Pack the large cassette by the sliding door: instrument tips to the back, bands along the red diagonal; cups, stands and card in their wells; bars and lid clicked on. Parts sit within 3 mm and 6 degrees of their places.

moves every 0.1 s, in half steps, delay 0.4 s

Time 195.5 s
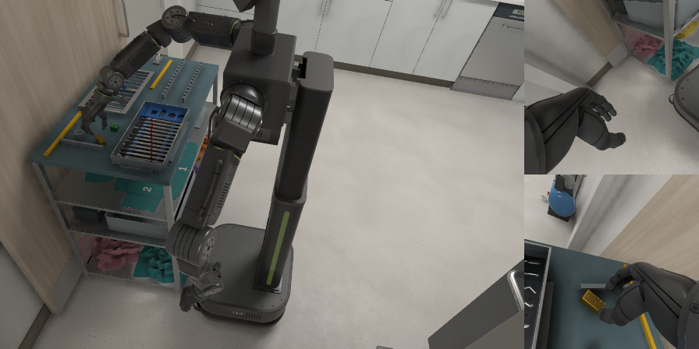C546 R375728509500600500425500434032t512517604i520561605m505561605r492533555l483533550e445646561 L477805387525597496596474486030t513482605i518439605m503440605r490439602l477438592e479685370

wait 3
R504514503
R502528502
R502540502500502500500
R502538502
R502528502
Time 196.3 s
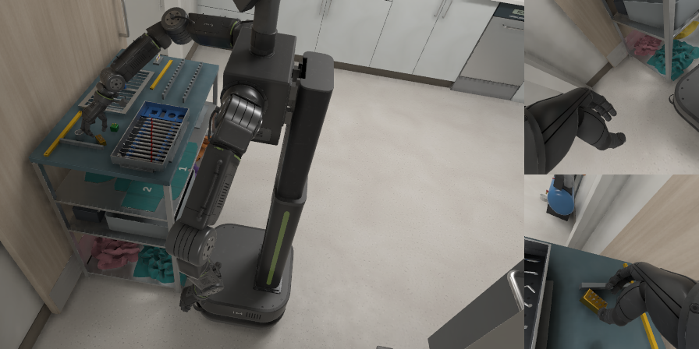C546 R375729509500600500425500434032t512517604i520561605m505561605r492533555l483533550e445647561 L477805387525597496596474486030t513482605i518439605m503440605r490439602l477438592e479685370

Rt500502500i500497500m500498500
Rt500505500i500495500m500496500
Ri500495500m500496500
Rt500504500i500495500m500496500
Rt500503500i500495500m500496500
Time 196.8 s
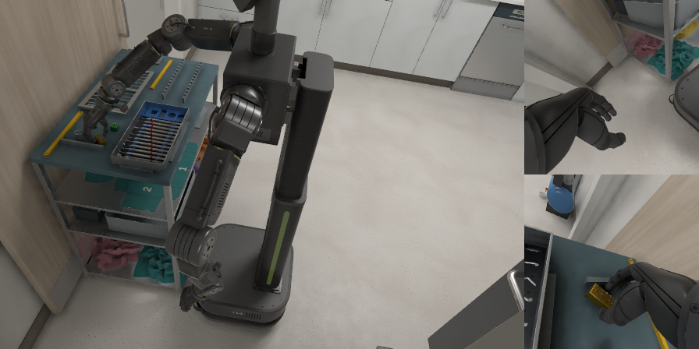C546 R375736510500600500424500435032t512517604i520561605m505561605r492533555l483533550e445653559 L477805387525597496596474486030t513482605i518439605m503440605r490439602l477438592e479685370

Rt500503500i500495500m500496500
Rt500504500i500495500m500496500
Rt500499500i500499500m500496500
Rm500498500
Rt501507498i499496498m500498499
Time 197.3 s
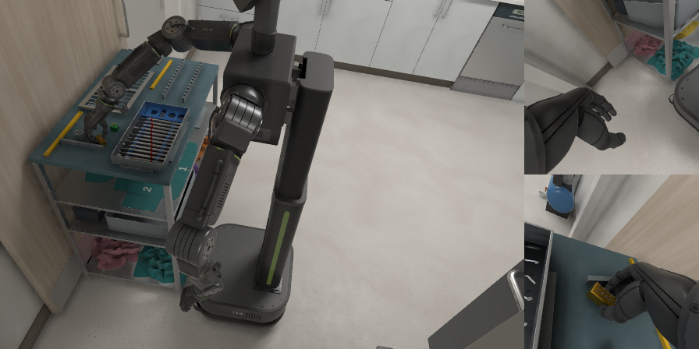C546 R375736510500600500424500435020t512522604i520554605m505556605r492533555l483533550e445653559 L477805387525597496596474486030t513482605i518439605m503440605r490439602l477438592e479685370

Rt502516496i498492498m500496498r500500498l500500498
Rt502520494i498490497m500494497
R504494501r500500497
R504472501i499490497m499493497l501500498
R506446503r500500498e499452514
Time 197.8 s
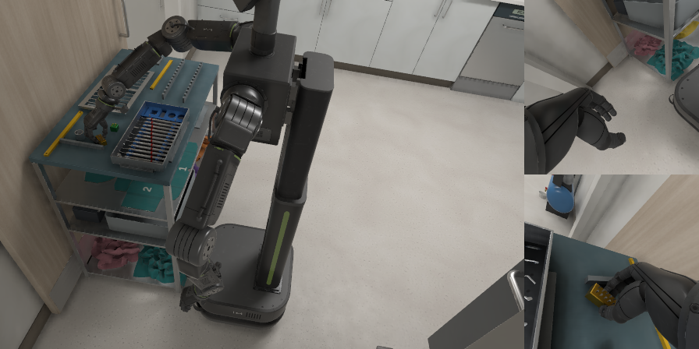C546 R375736510500600500424500435018t512522604i520552605m505552605r492533555l483533550e445653559 L477805387525597496596474486030t513482605i518439605m503440605r490439602l477438592e479685370

R514422513500506500500r500500498l500500498e505426529
R531416528502514498500e510416543
R561438554505528497500i498490496r500500498l500500498e530426569
R587466576507540495500e553464598
R603486593507550495500r499500498l500501498e574500614 Le500500500
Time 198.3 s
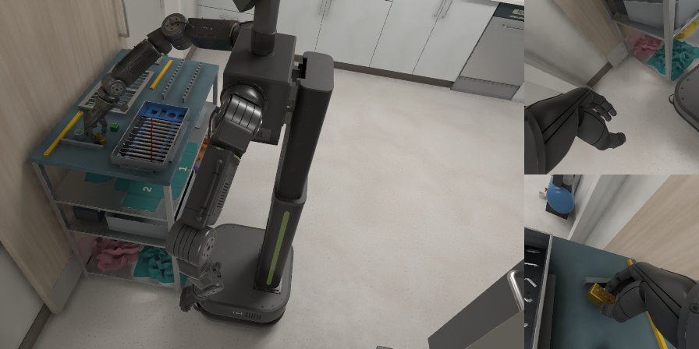C546 R375733510500600500424500435015t512524604i520551606m505552605r492533552l483533547e445650560 L477805387525597496596474486030t513482605i518439605m503440605r490439602l477438592e479685370

R607494600507554497500e585514612
R607496602509554496500
R609496602509554496500r500501499l500501499
R609498602507554493500
R609498602508554491500
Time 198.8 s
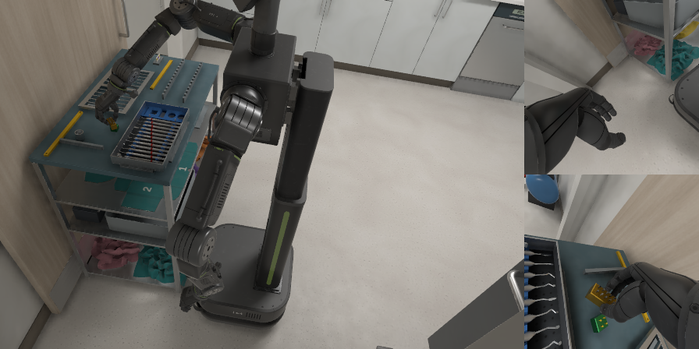C546 R387722521503600504413504451015t512524604i520551605m505552605r492533550l482533545e452638575 L477805387525597496596474486030t513482605i518439605m503440605r490439602l477438592e479685370

R607500600506554491500
R602504595506550491500r500501499e586500551
R581518576505540493500
R557532554503528493500
R533536529
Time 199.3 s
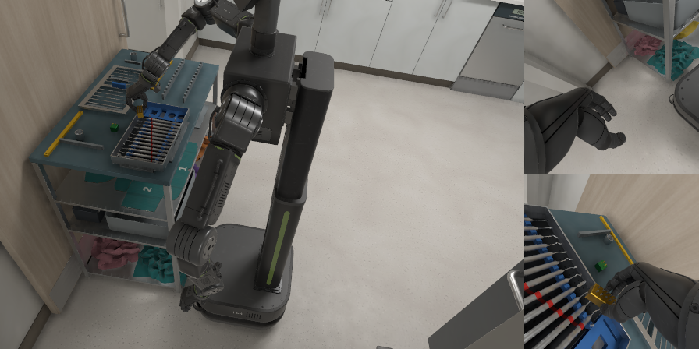C546 R409722542508599507401509487015t512524604i520551605m505552605r492534548l482535543e471641594 L477805387525597496596474486030t513482605i518439605m503440605r490439602l477438592e479685370

R516530513
R505518505
hold
R502502500
hold
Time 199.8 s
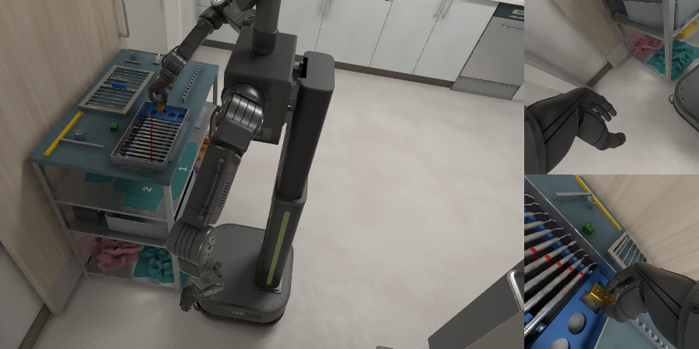C546 R424726556514599506402513513015t512524604i520551605m505552605r492535547l482535543e483642601 L477805388525597496596474486030t513482605i518439605m503440605r490439602l477438592e479685370

hold
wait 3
R502508500500508502500
R502516500499512504500
R502520500499512504500
R500518500
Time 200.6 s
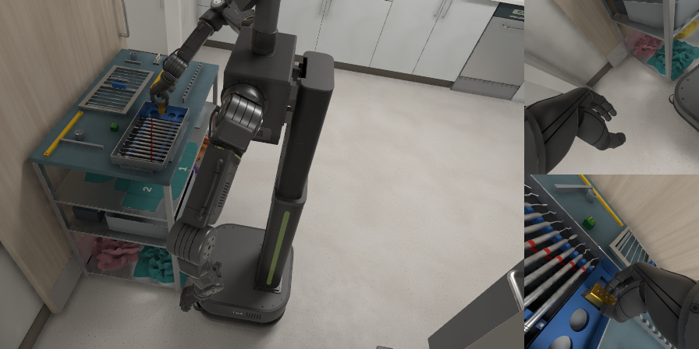C546 R424728557515599506402514514015t512524604i520551605m505552605r492535547l482535543e483643601 L477805387525597496596474486030t513482605i518439605m503440605r490439602l477438592e479685370

R498512500
R496506497
R498504498497500506500
R502504498494500511500
R506504501493500517500
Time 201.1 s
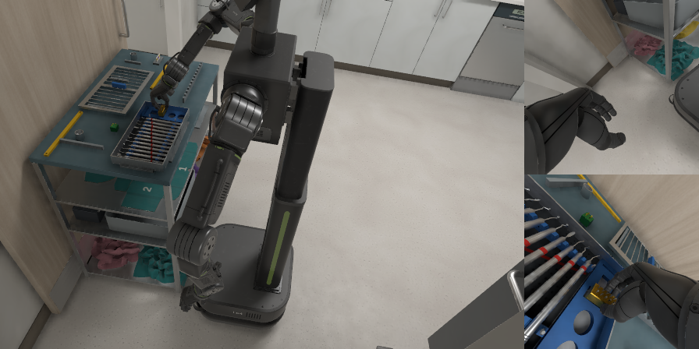C546 R424732557514599505403513520015t512524604i520551605m505552605r492535547l482535543e482645600 L477805387525597496596474486030t513482605i518439605m503440605r490439602l477438592e479685370

R508506501492500519500
R507510503492500519500
R507512503493500517500
hold
Rt502513497i498492498m500494498r500501500
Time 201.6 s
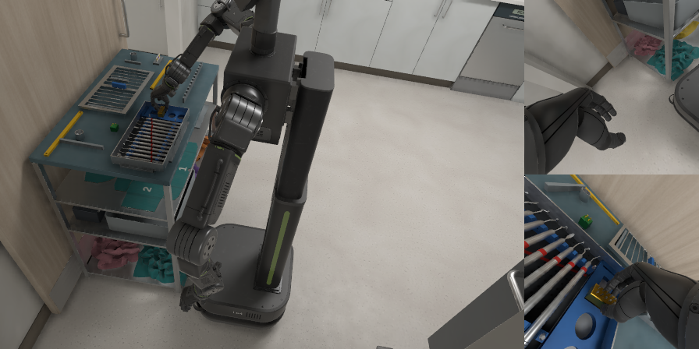C546 R424733556508600502402507520015t512524604i520551605m505552605r492535547l482535543e484647601 L477805388525597496596474486030t513482605i518439605m503440605r490439602l477438592e479685370

Rt501504499i499497499m500498499
R502500500t500499500i500501500m500501500r500499500
Rt500499500r500499500
Rt500499500i500502500m500502500
Rt500498500i500502500m500502500
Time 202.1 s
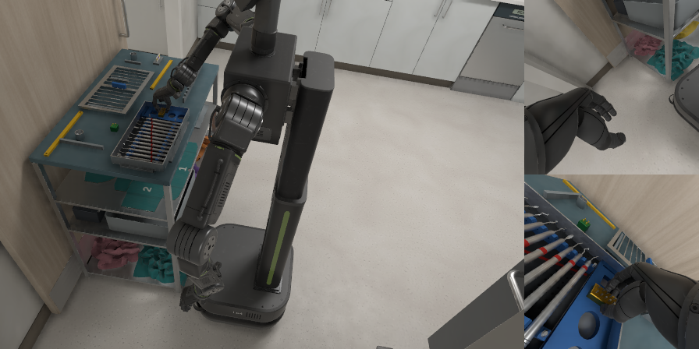C546 R424735557499600499402499519015t512524604i520551606m505552605r492535547l482535543e488649602 L477805388525597496596474486030t513482605i518439605m503440605r490439602l477438592e479685370

Ri500502500m500502500
Rt500498500
R502494500t500498500
R502472498
R498444498t500497500i500504500m500502500r500500501l500500501e511472508
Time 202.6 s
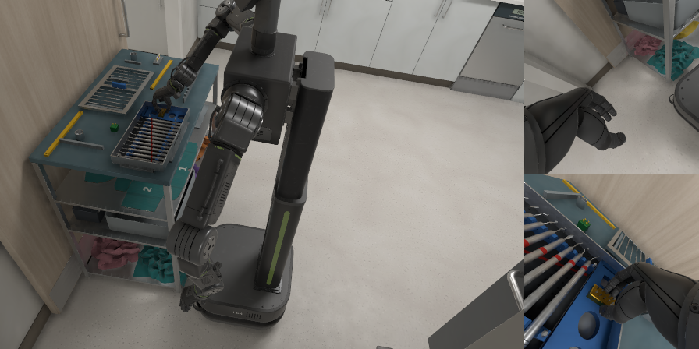C546 R424735557499600499402499520020t512522604i520554606m505555605r492535547l482535543e488650602 L477805387525597496596474486030t513482605i518439605m503440605r490439602l477438592e479685370

R479426484500498500500t501494500i500509500m500507500r500499503l500499503e490464500
R454426465500492500500t501495500m500507500r500499506
R418446440500488500500l500499504
R391470422500484500500t500499500
R373488409502482498500m500501500r500500503l500500502
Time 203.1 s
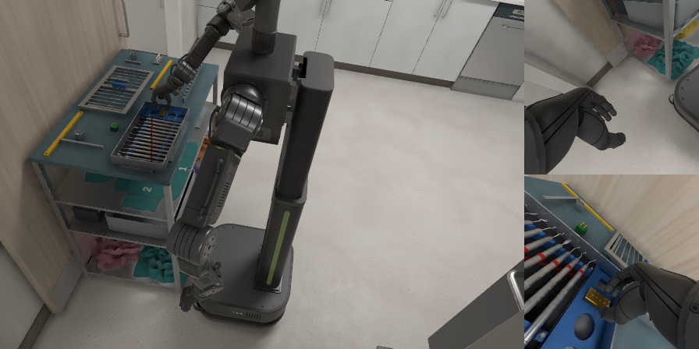C546 R424729556499600499402499520025t512519604i520557606m505557605r492534548l482535543e489648603 L477805388525597496596474486030t513482605i518439605m503440605r490439602l477438592e479685370

R367496406502480500500l501499503e376496413
R370498404502480500500e382496402
R381502410502482502500l500500501
R409520432500486502500
R441540456500492502500
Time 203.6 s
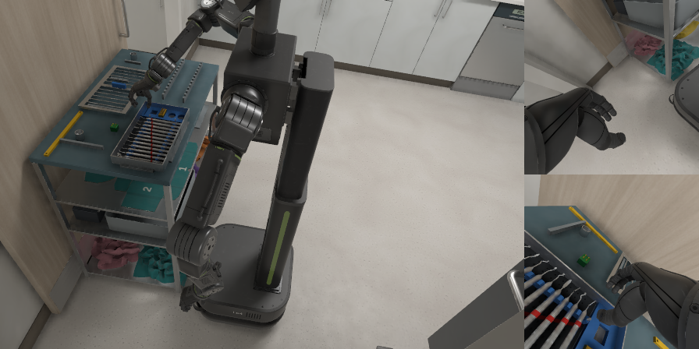C546 R405721543500600499401500510036t512515604i520564606m505563605r492533554l482533548e474644596 L477805387525597496596474486030t513482605i518439605m503440605r490439602l477438592e479685370

R472546478
R489536492
R498522500
hold
hold
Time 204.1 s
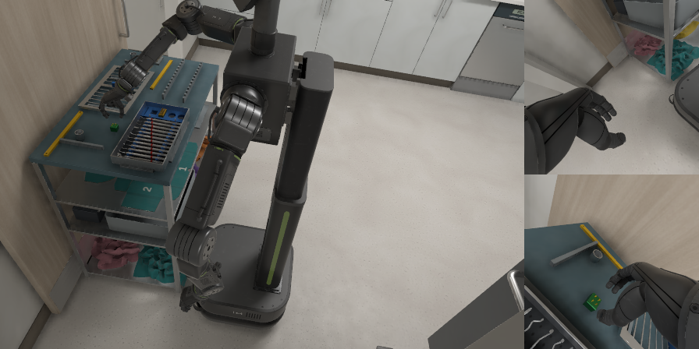C546 R385725528501600500400501500036t512515604i520564606m505564605r492533555l482533549e455645578 L477805387525597496596474486030t513482605i518439605m503440605r490439602l477438592e479685370

hold
hold
hold
hold
hold
R502512502500504500500
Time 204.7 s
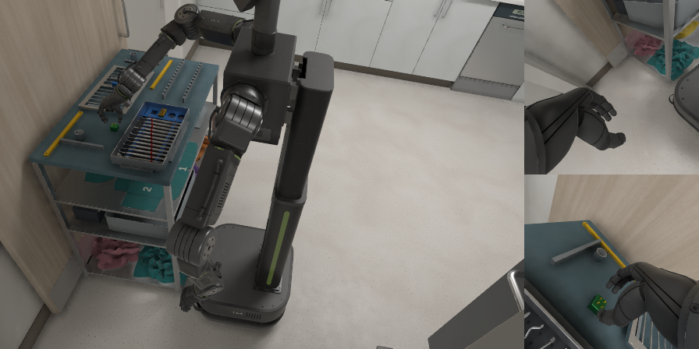C546 R384729527500600500400500500036t512515604i520564606m505564605r492533555l482533549e454649576 L477805387525597496596474486030t513482605i518439605m503440605r490439602l477438592e479685370

R502528502500510500500
R502540502500514500500
R504540503500514500500
R502528502
Rt500503500i500496500m500497500
Rt500505500i500494500m500495500
hold
Rt500504500i500494500m500495500
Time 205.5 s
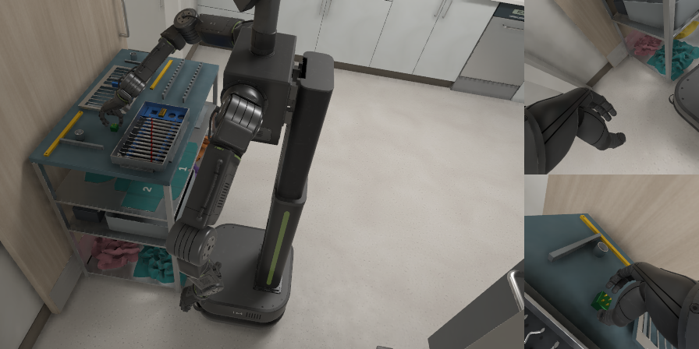C546 R383734528500600500400500506036t512515604i520564606m505564605r492533555l482533549e453653574 L477805387525597496596474486030t513482605i518439605m503440605r490439602l477438592e479685370

Rt500503500i500494500m500495500
Rt500503500i500494500m500495500
Rt500504500i500494500m500495500
Rt500499500i499499499m500495500
Rt501504499i499496499m500499499
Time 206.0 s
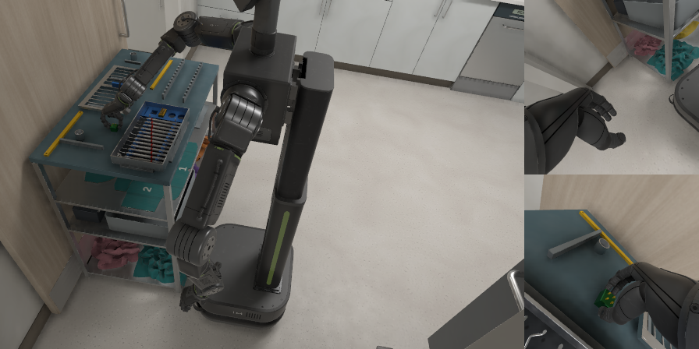C546 R383736528500600500400500508026t513519604i520558606m505559605r492533555l482533549e453654573 L477805387525597496596474486030t513482605i518439605m503440605r490439602l477438592e479685370

Rt501512497i499494498m500497498r500501498l501500499
Rt502520495i499491498m500494497r500500497l501500498
Rt502519495i498491497m500493497
R504494501t502519495i498489497m499492497r500500498l500500498e498492500
R502474500r500500498l500500498e497478504
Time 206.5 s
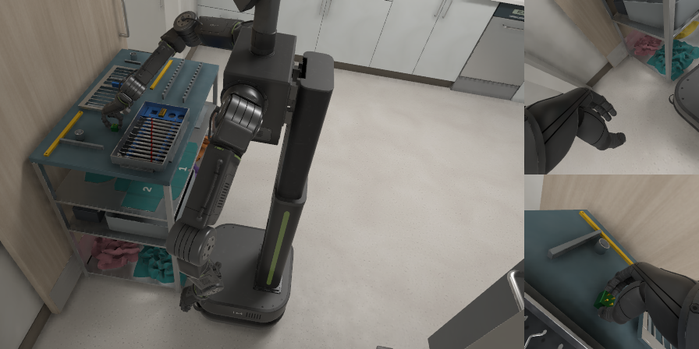C546 R383736528500600500400500508022t512519605i520553605m505553606r492533555l482533549e453654573 L477805387525597496596474486030t513482605i518439605m503440605r490439602l477438592e479685370

R504448503r500500498e498462510
R509424508500490500500m500492497r500500498l500500498
R521418516498476498500
R539438532497450495500r500500498l500501498
R554466547495430493500
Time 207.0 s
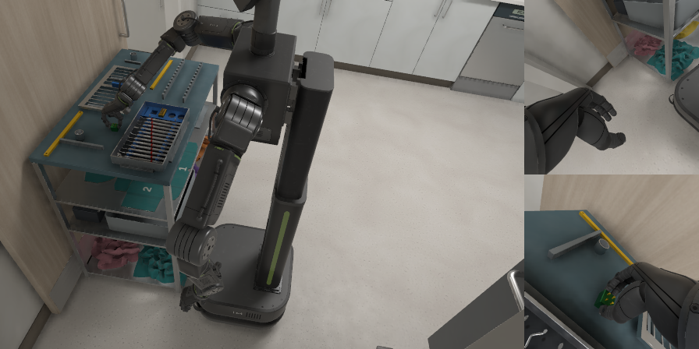C546 R384735528500600500400500508019t512522604i520553606m505554605r492534552l482533547e453653573 L477805387525597496596474486030t513482605i518439605m503440605r490439602l477438592e479685370

R563486557494418491500
R563494557494416491500r499501499l500501499e548462548 Le500502500
R559496554496418491500e550494546
R557496554495418493500e558528548
R561498554496414491500
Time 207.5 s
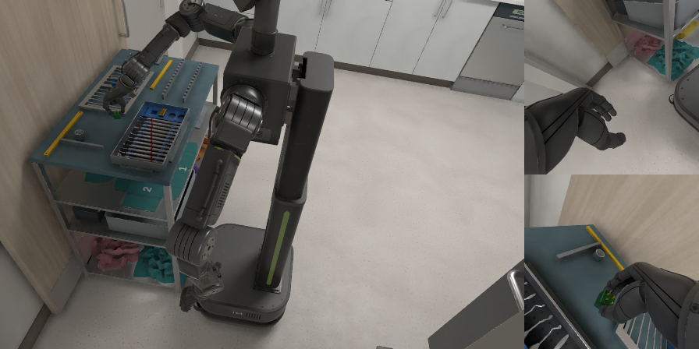C546 R389723532502600500401502485019t512521604i520553606m505553605r492533549l482534544e458643582 L477805387525597496596474486030t513482605i518439605m503440605r490439602l477438592e479685370

R567498555498408491500r500501499
R569496556498406489500
R569498554500406490500
R562504548500418490500e504516501
R548524536500438492500
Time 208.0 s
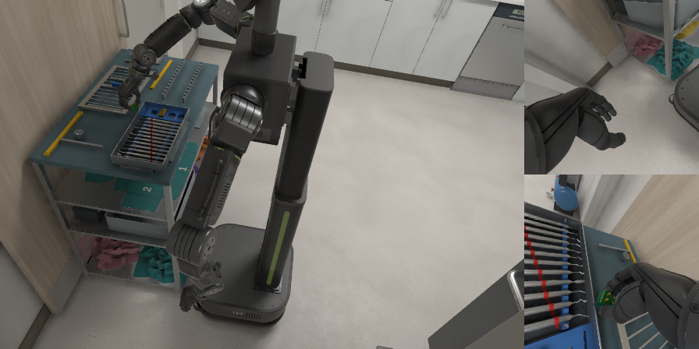C546 R401722543510599501426508433019t512521604i520552606m505553605r491534548l482535543e469642593 L477805387525597496596474486030t513482605i518439605m503440605r490439602l477438592e479685370

R530536522501460494500
R516538511
R509528506
R504514503500496500500
hold
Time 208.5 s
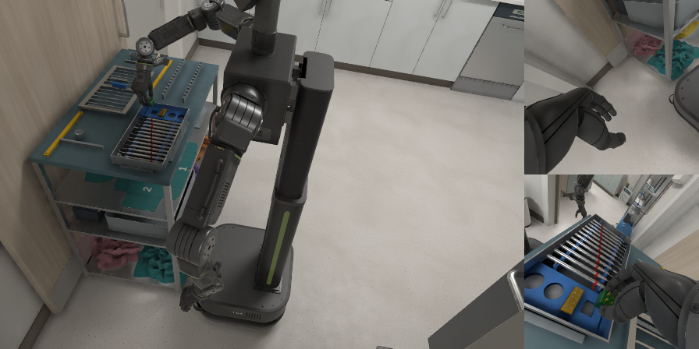C546 R414723554513599509477511403019t512521604i520552606m505553605r491535547l482535543e474647595 L477805387525597496596474486030t513482605i518439605m503440605r490439602l477438592e479685370

hold
hold
hold
hold
hold
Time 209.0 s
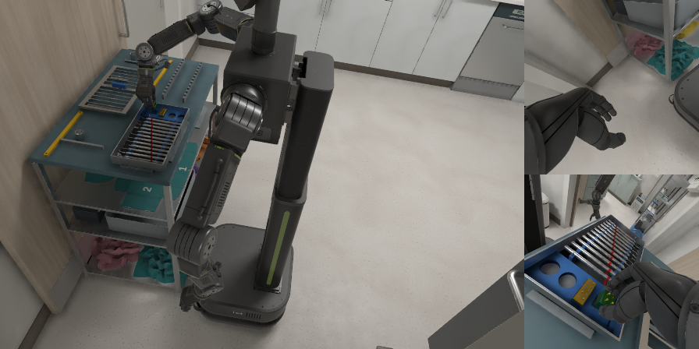C546 R415729556514599510487512402019t512521604i520552606m505553605r491535547l482535543e473650594 L477805388525597496596474486030t513482605i518439605m503440605r490439602l477438592e479685370

R500508498499506496500
R501516496497512493500
R499520494
R499518496
R499512496
R498506498497500504500
R502504500491500513500
R506504503486500520500
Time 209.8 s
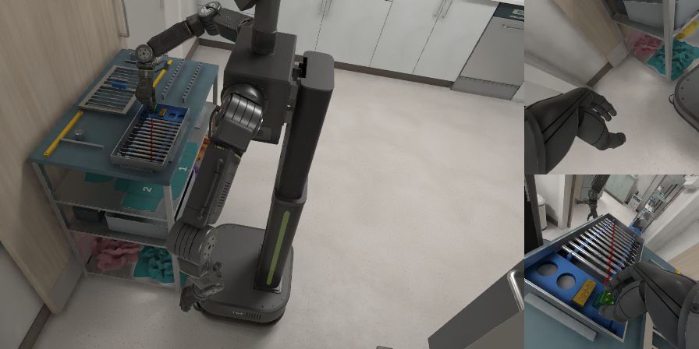C546 R415731555517598508483511402019t512521604i520552606m505553605r491535547l482535543e472652593 L477805387525597496596474486030t513482605i518439605m503440605r490439602l477438592e479685370

R509508504484500521500
R509512506486500520500
hold
Rt501514496i499492497m500495498r500501499
Rt501505499i500497499m500498499r500501500
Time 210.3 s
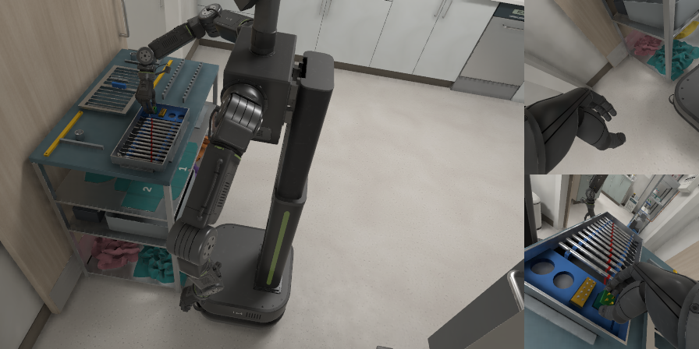C546 R415733555512599504482507402019t512521605i520552606m505553605r491535547l482535543e474653594 L477805387525597496596474486030t513482605i518439605m503440605r490439602l477438592e479685370

Rt500499500i500501500m500501500r500499500
R502500500t500499500i500501500m500501500r500499500
Rt500498500i499502500m500502500
Rt500498500i500502500m500502500
Rt500496500i500504500m500503500
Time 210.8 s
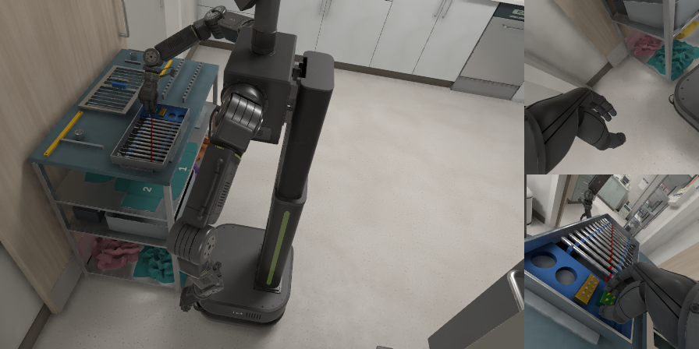C546 R415734555504600498482499402020t512521604i521552606m505554605r492536547l482535543e478655596 L477805388525597496596474486030t513482605i518439605m503440605r490439602l477438592e479685370

Ri500503500m500503500
Rt500496500
hold
R502494500
R502472500
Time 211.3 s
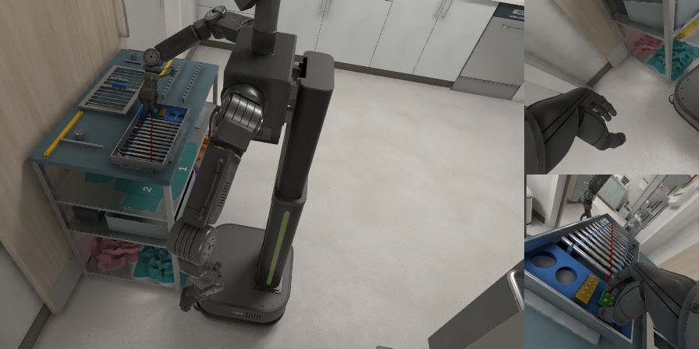C546 R415735555504600498482499402026t512518605i520556606m505557605r492535547l482535543e478656596 L477805387525597496596474486030t513482605i518439605m503440605r490439602l477438592e479685370

R498446498498502500500t501496500i500505500m500503500r500500501l500500501e508470512
R484428487498514502500t501495500i500509500m500507500r500499505e502464511
R465426471500528500500t500498500i500508499r500500504l500498505e495460505
R434446451502552500500t500501500i500504499r500500503l500499503e470470488
R406470429502572502500t500502500r500500502l501498503e448474472
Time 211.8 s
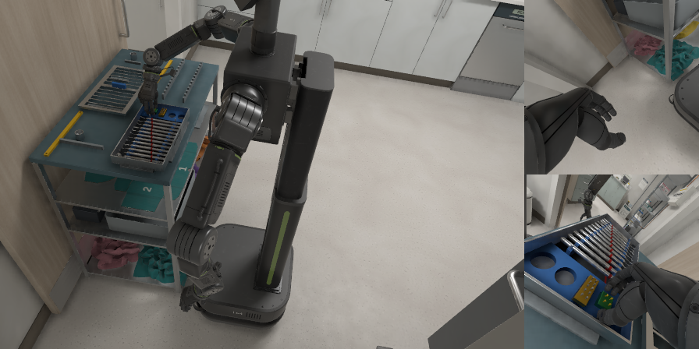C546 R415734555504600498482499402031t512515605i520558606m505559605r492535547l482535543e478655596 L477805387525597496596474486030t513482605i518439605m503440605r490439602l477438592e479685370

R384488415502588502500l501499502e422468451
R375496407502594502500r500500502l501499502e398448426
R377496409501592504500r500500502e388432405
R384494413501586504500l500500501e392448394
R384494413501586504500r500500502l500500501e407482387 Le498500500
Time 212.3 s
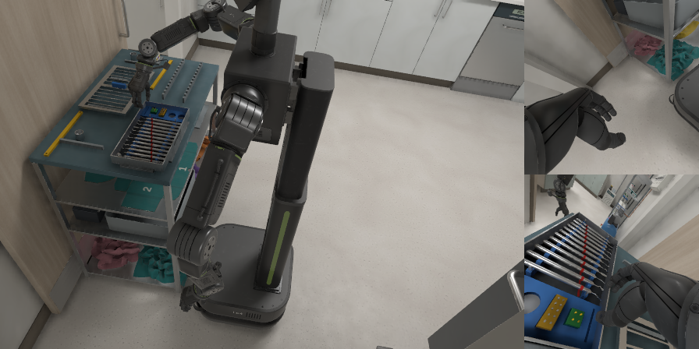C546 R406722548503600498458500409040t513513605i520566605m505565605r492534552l482533547e475648596 L477805387525597496596474486030t513482605i518439605m503440605r490439602l477438592e479685370

R379494410503590505500e414516374
R376496411503592507500e419534358
R380498414503590507500
R402510428503576505500
R431528446504556503500
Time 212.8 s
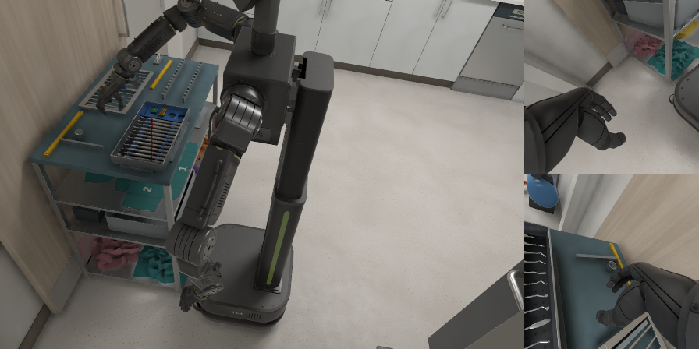C546 R381722530503600499412502452040t513513605i520566605m505566605r492534555l482532549e454639578 L477805387525597496596474486030t513482605i518439605m503440605r490439602l477438592e479685370

R461536468502534502500
R484534487
R496524497
hold
hold
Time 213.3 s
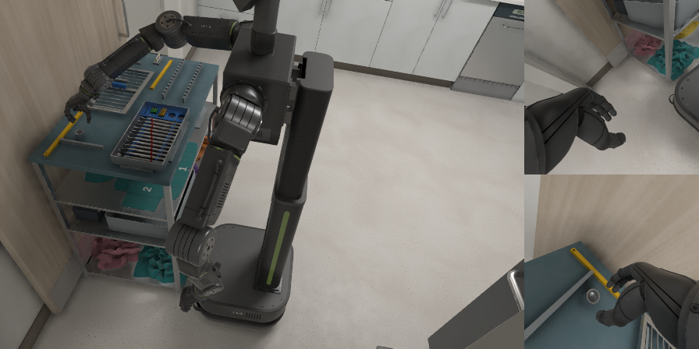C546 R359723514501600500400501507040t513513605i520566605m505566605r492534556l482532550e441647549 L477805387525597496596474486030t513482605i518439605m503440605r490439602l477438592e479685370

hold
hold
hold
hold
hold
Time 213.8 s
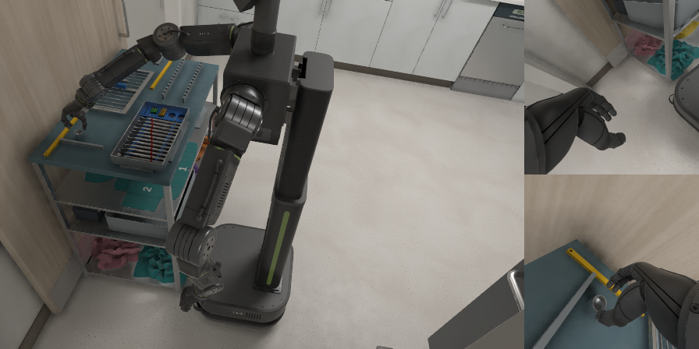C546 R356728512500600500401500514040t513513605i520566605m505566605r492534556l482532550e441653542 L477805387525597496596474486030t513482605i518439605m503440605r490439602l477438592e479685370

R506498503
hold
hold
hold
hold
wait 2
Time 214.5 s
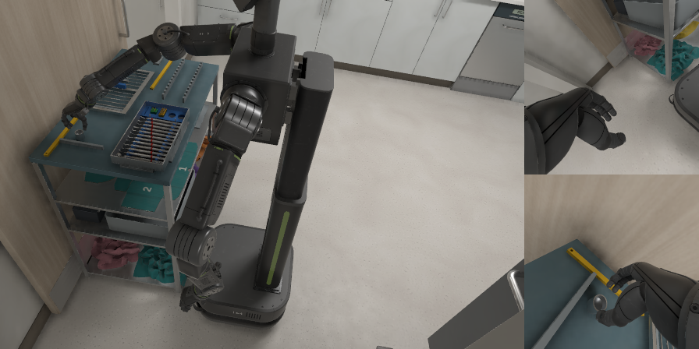C546 R357728512500600500401500514040t513513605i520566605m505566605r492534556l482532550e441652543 L477805387525597496596474486030t513482605i518439605m503440605r490439602l477438592e479685370

hold
R504514503
R504528503
R504540503
R504540503
R504528503
Rt500503500i500497500m500497500
Rt500505500i500495500m500495500
Rt500505500m500495500
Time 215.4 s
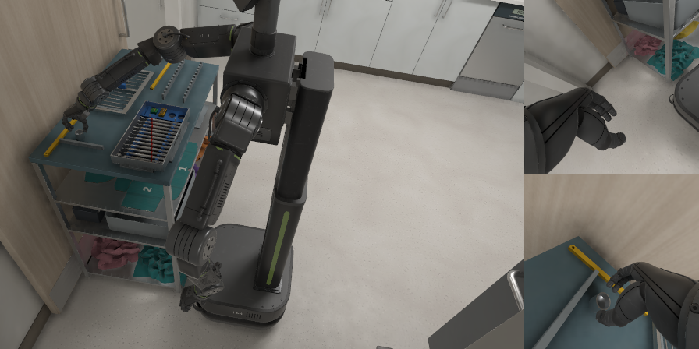C546 R357731513500600500401500514040t513513605i520566605m505566605r492534556l482532550e441655541 L477805387525597496596474486030t513482605i518439605m503440605r490439602l477438592e479685370

Rt500505500i500495500m500495500
Rt500504500i500496500m500495500
Rt500504500i500496500m500495500
Rt500504500i500496500m500495500
Rt500499500i500495500m500500499
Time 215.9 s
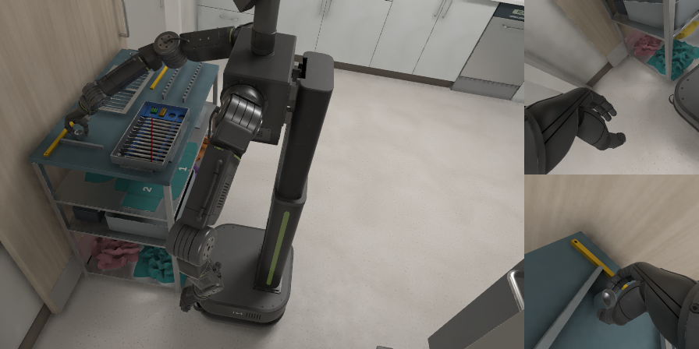C546 R357735513500600500401500514032t513517605i520562605m505561605r492534556l482532550e442658539 L477805387525597496596474486030t513482605i518439605m503440605r490439602l477438592e479685370

Rt500505499i499499500m500498499
Rt501513497i499497499m500495498r500500498l500501499
Rt501518495i499495498m500493498l501500498
Rt501514496i499495498m500494498r500500497
R502494500t501513497i499493499m499493498l501500498
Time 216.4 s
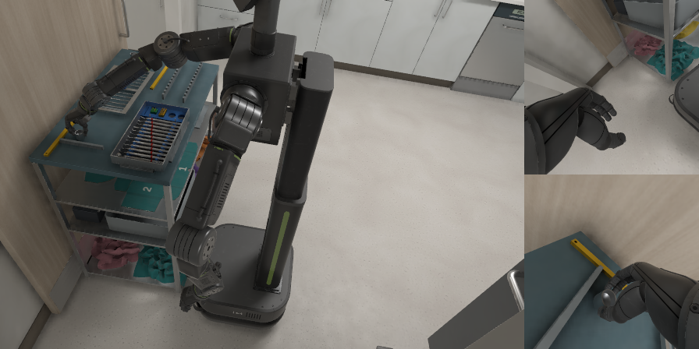C546 R357735513500600500401500514025t513519605i520557605m505557606r492534556l482532550e442658539 L477805387525597496596474486030t513482605i518439605m503440605r490439602l477438592e479685370

R502470500m499492498r500500498l500500498
R506444503r500500498l500500498e491454525
R520422510500494500500e495434558
R543418520500486498500t501515496i499493498m500492497r500500498l500500498e509432591
R579438535501474496500t501517495i499492497r500500498
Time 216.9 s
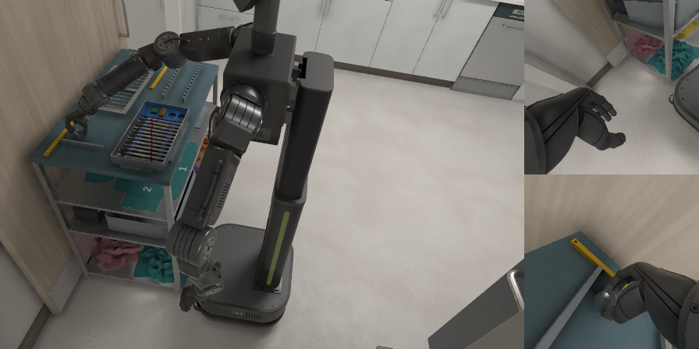C546 R357735513500600500401500514023t513522604i520558605m505557605r492534553l483533548e442658539 L477805387525597496596474486030t513482605i518439605m503440605r490439602l477438592e479685370

R609462549499464494500t501519494m500491496r500500498l500501498
R631484559499456494500r500501498
R641494561500452492500t501518495i499492498
R645498562500450492500l500501499e577464622
R645498560500450492500
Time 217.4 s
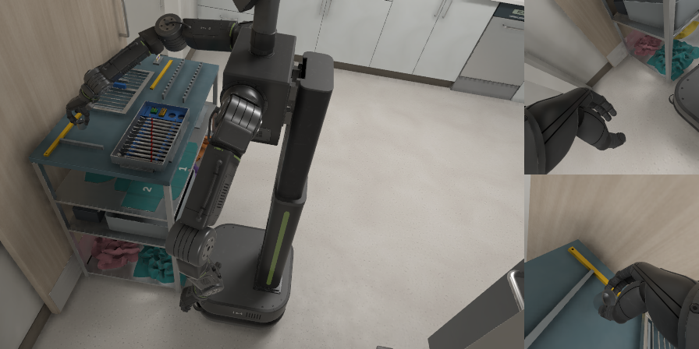C546 R362723515501600501400500507023t513521604i520556605m505556605r492534550l482533545e442647553 L477805387525597496596474486030t513482605i518439605m503440605r490439602l477438592e479685370

R645498560500450492500r499501499
R645500560502452490500e600488596
R645500562501452492500e611502592
R643500562501452492500e620514584
R643500562501450492500e626512575
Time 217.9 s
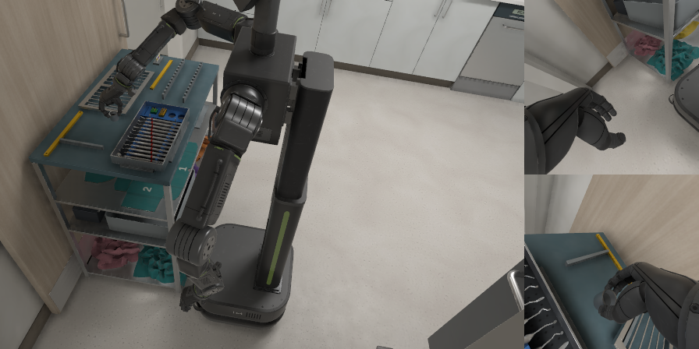C546 R389721528504600502403504475022t513521604i520557605m505556605r492535548l482534543e456639580 L477805387525597496596474486030t513482605i518439605m503440605r490439602l477438592e479685370

R643500560503450493500e632514564
R640500557503452493500e631510551
R630502553503456494500e625512538
R602518542503464494500e597516525
R570534528503474496500e555520510
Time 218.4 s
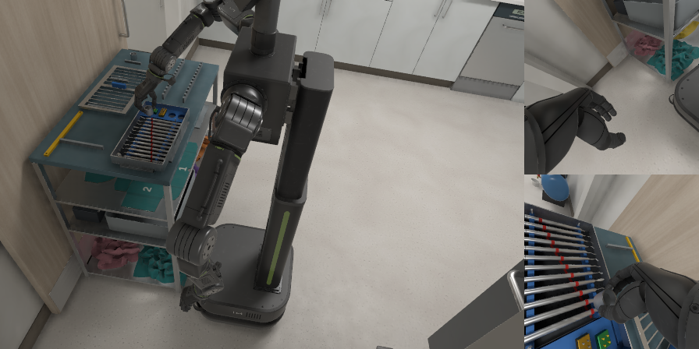C546 R418721541507600506417509444022t513521604i520557605m505556605r491535547l482534543e479639599 L477805388525597496596474486030t513482605i518439605m503440605r490439602l477438592e479685370

R540540516e520512504
R517532507e504508501
R507520503e496504499
hold
hold
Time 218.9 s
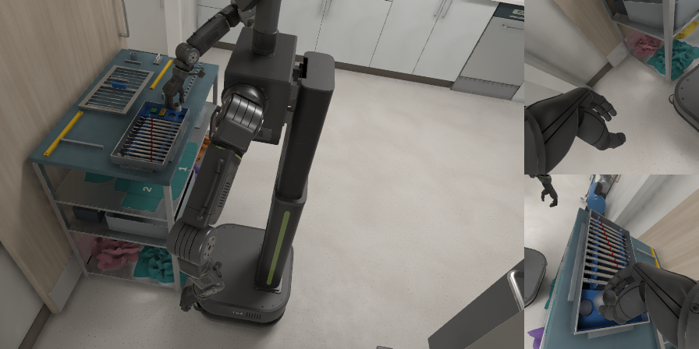C546 R442723551508599510437513424022t513521604i520557605m505556605r491535547l482534543e502642607 L477805388525597496596474486030t513482605i518439605m503440605r490439602l477438592e479685370

R502498498
hold
hold
hold
hold
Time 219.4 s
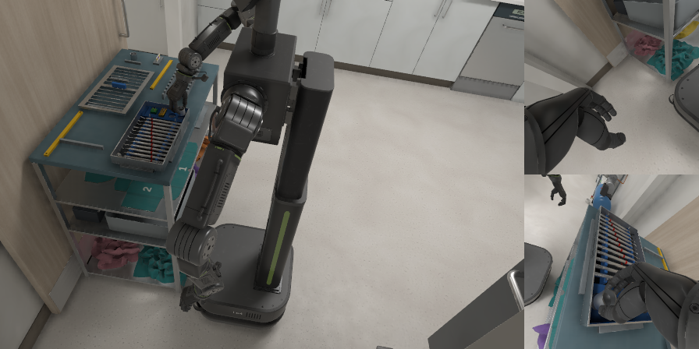C546 R444728552509599511439514422022t513521604i520557605m505556605r491535547l482534543e502643607 L477805388525597496596474486030t513482605i518439605m503440605r490439602l477438592e479685370

hold
R500500498
hold
hold
R500498498
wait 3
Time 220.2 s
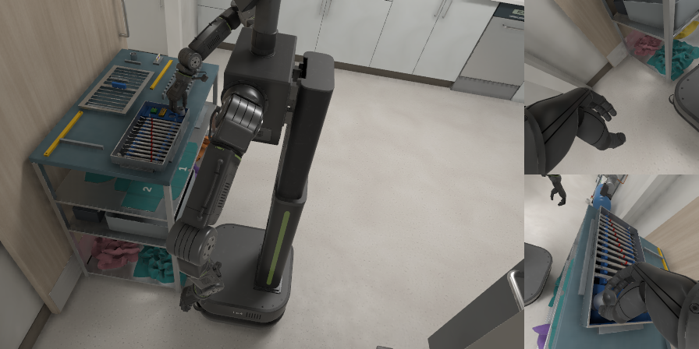C546 R443728551509599511439514422022t513521604i520557605m505556605r491535547l482534543e502643607 L477805388525597496596474486030t513482605i518439605m503440605r490439602l477438592e479685370

hold
Rt500518495i498491498r500501499l500501500
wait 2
R502508500501500496500
R502516500504502491500
R500520500
R498518498
R498512498498500500500
